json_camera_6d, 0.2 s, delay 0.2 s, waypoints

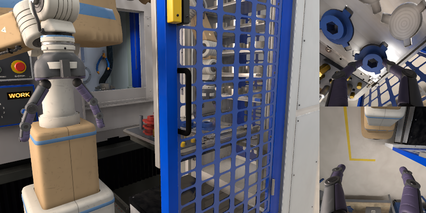R -189 42 485, 2 98 17, 81 -12 58, 126, tips 0 -74 146, 0 74 147. L 204 68 1034, 2 99 17, 99 1 -17, 41, tips 0 29 145, 0 -29 146. Base. Camera 304, -2 -98 -17
{"right": {"position": [-0.189, 0.042, 0.485], "rotation": [-0.590, -0.128, 0.797, 0.807, -0.118, 0.578], "gripper": 0.126, "thumb": [0.000, -0.074, 0.146], "index": [0.000, 0.074, 0.147]}, "left": {"position": [0.204, 0.068, 1.034], "rotation": [0.167, -0.169, 0.971, 0.986, 0.010, -0.168], "gripper": 0.041, "thumb": [0.000, 0.029, 0.145], "index": [0.000, -0.029, 0.146]}, "base": [0.000, 0.000, 0.000]}

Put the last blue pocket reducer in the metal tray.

{"right": {"position": [-0.190, 0.042, 0.485], "rotation": [-0.590, -0.127, 0.798, 0.807, -0.119, 0.578], "gripper": 0.126, "thumb": [0.000, -0.074, 0.146], "index": [0.000, 0.074, 0.147]}, "left": {"position": [0.204, 0.072, 1.035], "rotation": [0.167, -0.174, 0.970, 0.986, 0.011, -0.168], "gripper": 0.026, "thumb": [0.000, 0.003, 0.136], "index": [0.000, 0.009, 0.131]}, "base": [0.000, 0.000, 0.000]}
